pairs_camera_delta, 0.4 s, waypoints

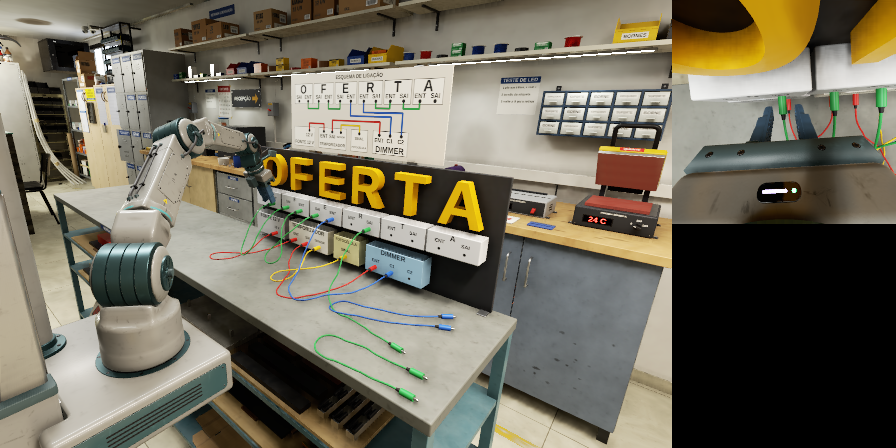R -251 -94 1382, 26 78 57, 75 21 -63, 30. Base. Camera 1363, 2 -96 -29

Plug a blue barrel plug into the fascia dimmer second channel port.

position x=+100 y=+17 z=-114 rotation rx=+0.0 ry=+0.0 rz=+0.0 | base forward=+0 left=+0 turn_left=+0.0
